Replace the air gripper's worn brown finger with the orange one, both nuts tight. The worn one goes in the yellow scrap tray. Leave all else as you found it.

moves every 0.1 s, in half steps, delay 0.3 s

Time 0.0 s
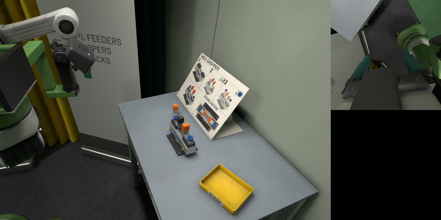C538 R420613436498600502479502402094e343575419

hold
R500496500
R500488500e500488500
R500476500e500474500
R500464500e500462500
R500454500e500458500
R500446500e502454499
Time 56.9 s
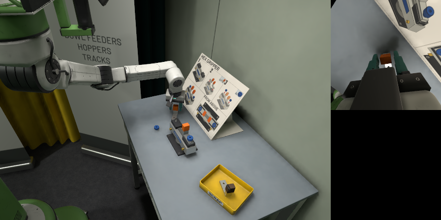C538 R518682487506596528598500480044e434614454

R500498500500500500467
hold
hold
hold
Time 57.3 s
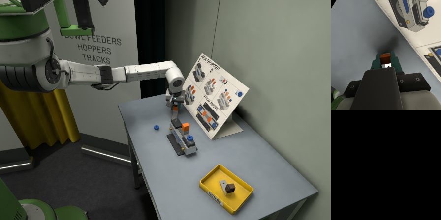C538 R519682487506596528598500480027e435614454

R500494500
R499486498e498488509
R498474494499508502500
R500466487495518506500
R503460474492538509500
R503458462491556511500
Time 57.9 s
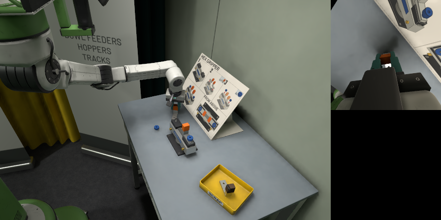C538 R519680487506596528598500480027e434612455

R502460449489574512500
R501462441487586512500e494474514
R503462439486590510500e496472514
R504462436486592508500e499476511
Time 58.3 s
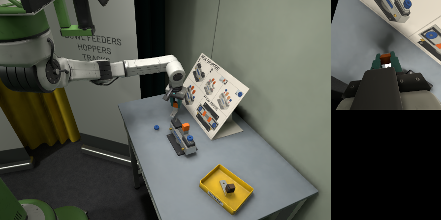C538 R519672481507598520586505449027e433608458

R504462436487594504500e498482509
R504462436485594500500e498482509
R502462437486592496500
R502462437488592493500
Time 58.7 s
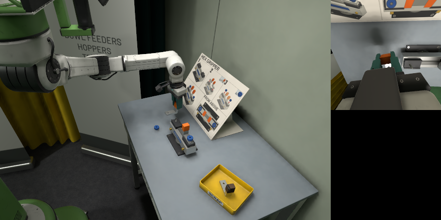C538 R520664467508600505535502406027e432603460

R502460437488592489500
R505460438490592486500e503490503
R505464438490590482500e502492501
R503468441490586480500e502498499
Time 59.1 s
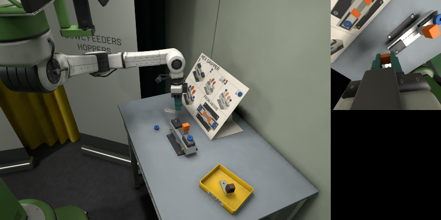C538 R520656454510599489468493405027e432601461

R502484451490570482500e501506498
R502500464494552485500
R500516477497532488500
R499526490498516494500
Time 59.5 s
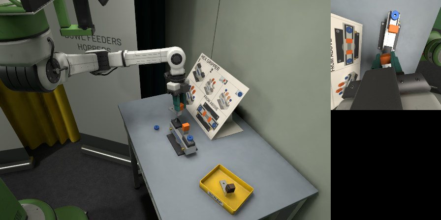C538 R521649441511596475417495444027e432600461

R499526498
R502518499
R500508500500500500500
hold
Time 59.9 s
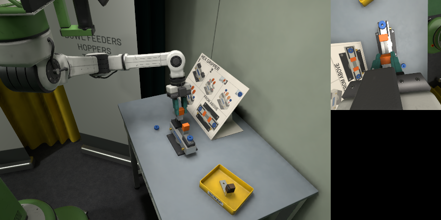C538 R521653437512595470407500463027e432604460

hold
hold
hold
hold
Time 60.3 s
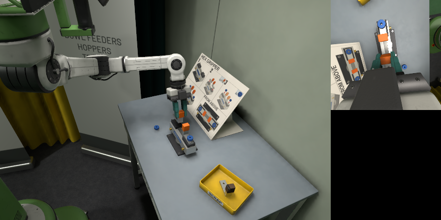C538 R521655437512595470407500463027e432605459

R499502498
R499506498
R500508500
R500508500
R500510500
R500510500
R500512500
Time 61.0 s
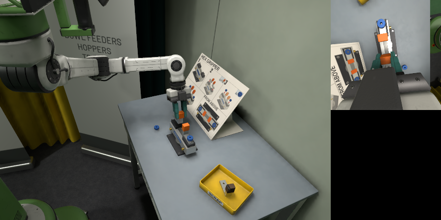C538 R521656437512595470407500463027e432606459

R500512500
R500510500
R498510501
R500508500
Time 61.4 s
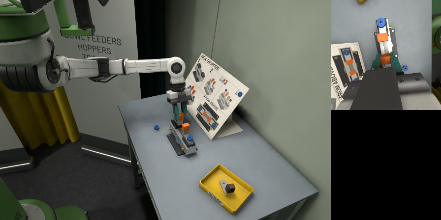C538 R521659437512595470407499463027e432607458

R501508502
hold
R500504500
R498502499502502499500
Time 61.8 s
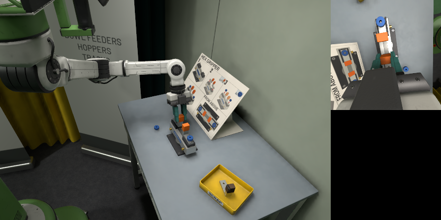C538 R521661437511595470407499463027e432608458

R498504499504502501500
R499504498507500502500
R502504499507500502500
hold
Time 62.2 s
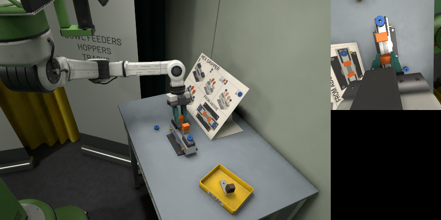C538 R521662437511595471407500464027e432608458

R500500500
hold
hold
R500500500500500500510
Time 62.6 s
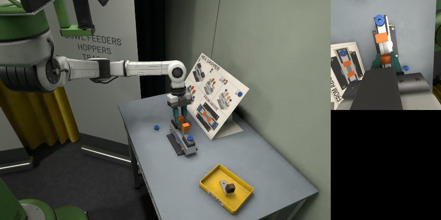C538 R521662437510596474407500464027e433607458

hold
hold
hold
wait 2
R500496500
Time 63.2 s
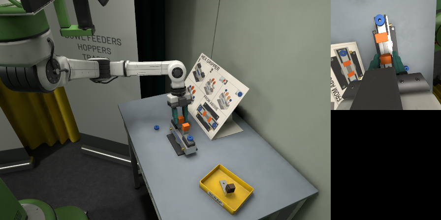C538 R521663437510596474407500464037e433608458

R499488502
R497476503
R497460505e497476511
R495452510500496500500
R489450512501492502500
R480468516502482508503
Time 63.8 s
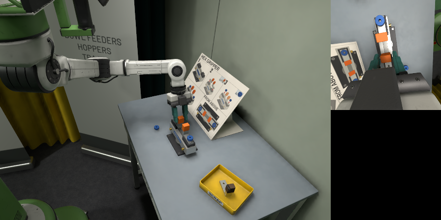C538 R521659437510596474407500463037e432605459

R467496522506466513500
R454526528509450516500
R441552534510436518500e452516500
R434570536512428519500e446522495
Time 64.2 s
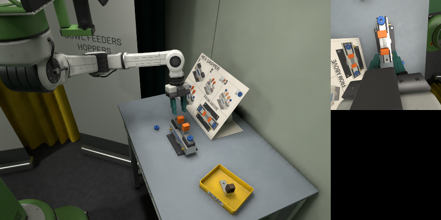C538 R518651440510597476411498454037e429601461

R432574537514424519500e447528489
R436570536515428514500e450530486
R443562532514434511500
R455548526511448507500
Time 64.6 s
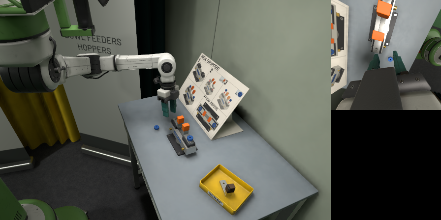C538 R505663448505599488443493418040e418606460

R469532515508466506500
R482516510505482503500
R494506502502492501500
hold
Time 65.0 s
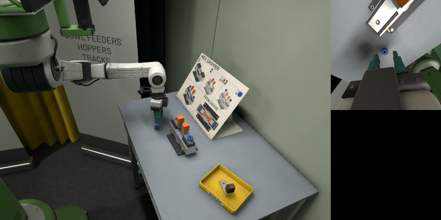C538 R494675454501600498484499401040e410612457

R500500500
hold
hold
hold
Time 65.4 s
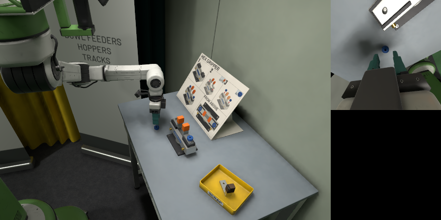C538 R493676455500600500490500401040e410612457

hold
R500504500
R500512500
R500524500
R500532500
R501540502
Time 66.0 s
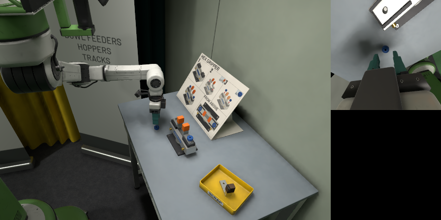C538 R493677455500600500490500401040e410613456

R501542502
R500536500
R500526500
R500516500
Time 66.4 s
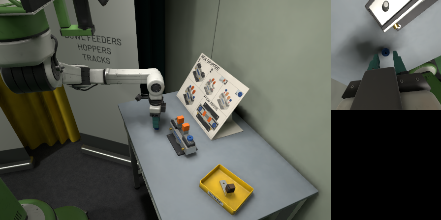C538 R493685455500600500490500401040e411616454

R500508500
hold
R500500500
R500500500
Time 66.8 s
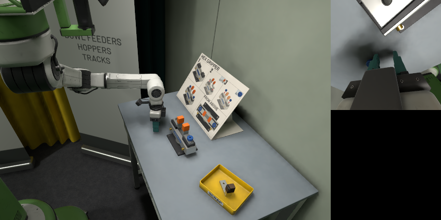C538 R493690455500600500490500401040e411618453

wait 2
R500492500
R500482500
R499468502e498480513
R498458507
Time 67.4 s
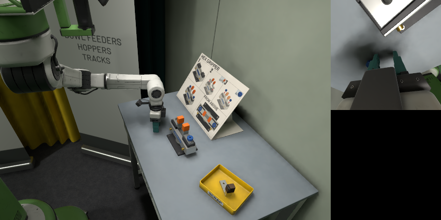C538 R493690455500600500490500401040e411618453

R496458522
R494466535
R491486547
R491506548
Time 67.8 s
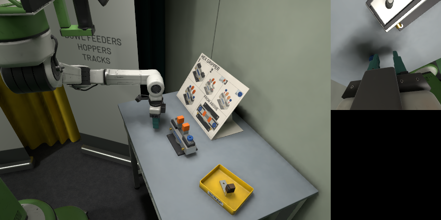C538 R492682457500600500490500401040e410614456

R494526537
R496536522500502500500
R498538509
R499534502
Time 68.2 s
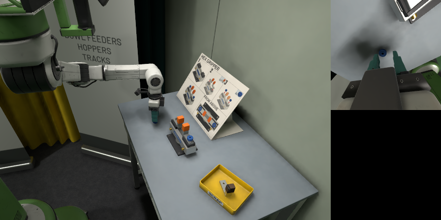C538 R491682467500600500490500401040e409612457

R500522500
R500512500
R500504500
hold
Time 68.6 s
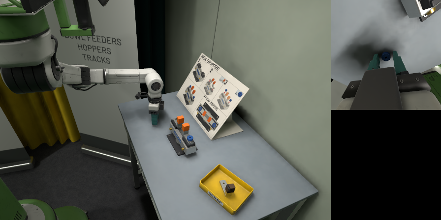C538 R491689468500600500489500401040e410615455

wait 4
R498500499500500500480
hold
hold
hold
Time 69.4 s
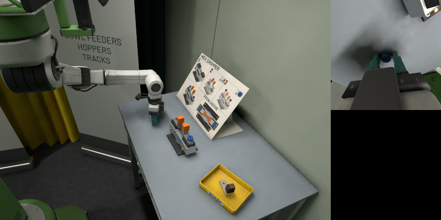C538 R490690468500600500489500401040e410616455

hold
hold
R500498500
R500492500500500500493
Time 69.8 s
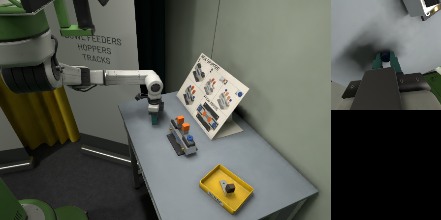C538 R490690468500600500489500401025e410616455

R502484499500496500504
R505472496500486500500
R510464493500472500500e504490507
R517460487500448500500e511496503
R524458482500426500500e518504499
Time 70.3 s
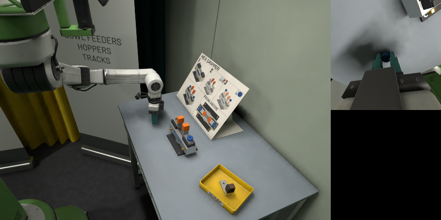C538 R491687467500600500493500400025e410615455

R531460476498410501500e525514493
R534462473498400501500e530518489
R536464473500396500500e534520488
R536464473500394500500e536520487
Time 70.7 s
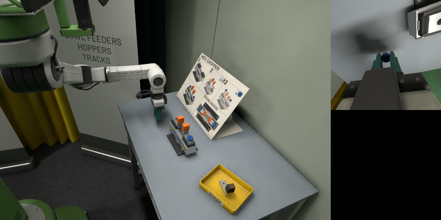C538 R496678464500600500542500409025e413615455

R536464473500394500500e537520485
R534464473500394500500e541518484
R534464473500394500500e543518483
R534464475500396500500e545518483
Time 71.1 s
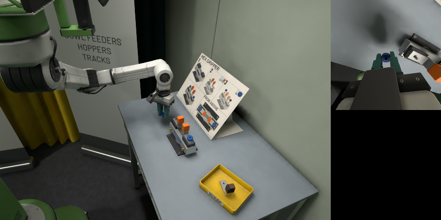C538 R503670458500600500594500465025e421620452

R536466473500396500500e547516482
R534468473500398500500e545510483
R529478477500410500500e532494497
R524490482500426500500e520478511
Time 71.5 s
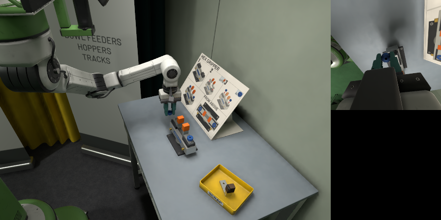C538 R511663452500600500592500540025e430623449

R516504489500450500500e511486509
R510514493500472500500
R505518494
R501514498499496498500
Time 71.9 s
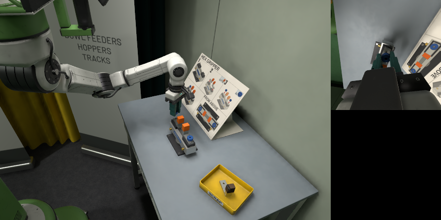C538 R516661449500600500558500582025e435621449

R498508501
R498502501500500500500
hold
hold
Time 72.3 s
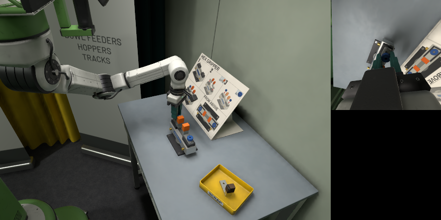C538 R517664448500600500553500585025e435623448

hold
R500500500
R502502499
R502506499
R500510500
R500510500
R500508500
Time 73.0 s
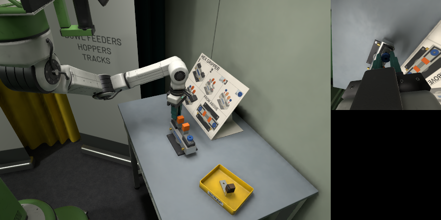C538 R517664448500600500553500585025e436623447

R500508500
R500508500
R500506500
hold
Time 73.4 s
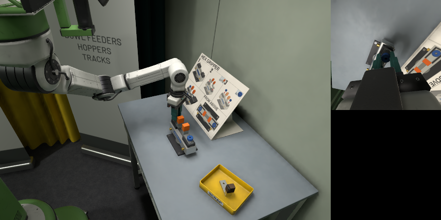C538 R517666448500600500553500585025e435624447

hold
R500502500500524500500
R500502500500554500500e498482515
R500502500500586500500
R500502500500608500500e497466524
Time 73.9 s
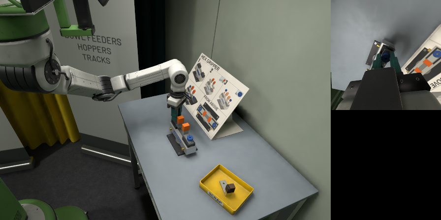C538 R517667448500600500555500584025e435624447

R500502500500620500500
R501502502502624499500
R502502501502624499500e499462525
R502500501500622500500
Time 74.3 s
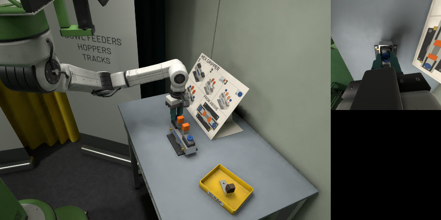C538 R517667448500600500595500532025e435617452

R502500501500622500500
R502500501499622498500e499468517
R502500499501622498500
R502500499501624498500
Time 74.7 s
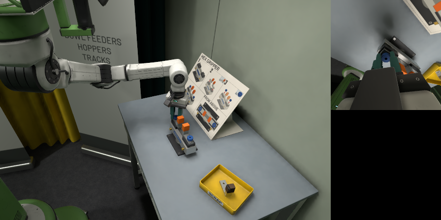C538 R517667448499600500584500446025e435610456

R502500499499624498500e504470513
R502500499500624500500
R502500499502622499500e508468512
R504500499499622498500
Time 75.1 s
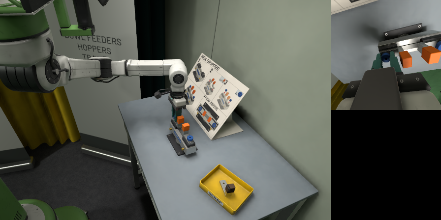C538 R517667448500600500510500401025e435604459

R502500499499622498500
R502500499499622498500e507472508
R502500499499622498500
R502500499501622498500
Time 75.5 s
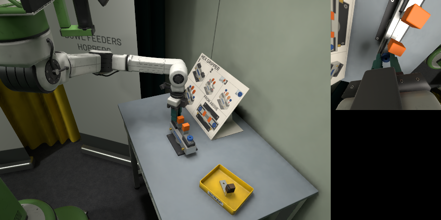C538 R517667448499600500429499430025e436598461

R502500499501622498500e504480505
R501500498500622500500
R501500498500616500500
R501500498499604498510e507482504
